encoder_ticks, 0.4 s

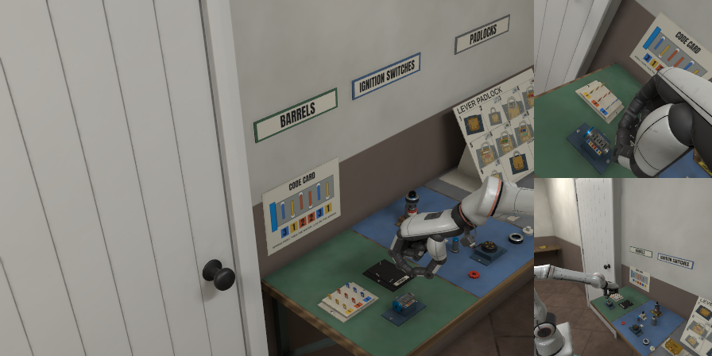R joints 2 -15 127 33 45 -72, 523 109 108, 9 14 -99, 85 51 15, 0, tips 24 57 155, 26 74 157, 10 62 96, -14 59 86, -30 57 77. Torso joints 338. Base. Camera -526 939 1144, 79 -36 -49, -45 -89 -8
2075,1872,3494,2427,2562,1225,0,24,57,155,26,74,157,10,62,96,-14,59,86,-30,57,77,338,0,0,2048

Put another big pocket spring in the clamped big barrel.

2061,1905,3547,2511,2465,1175,0,24,58,154,27,71,155,9,62,96,-14,59,85,-30,57,77,338,0,0,2048
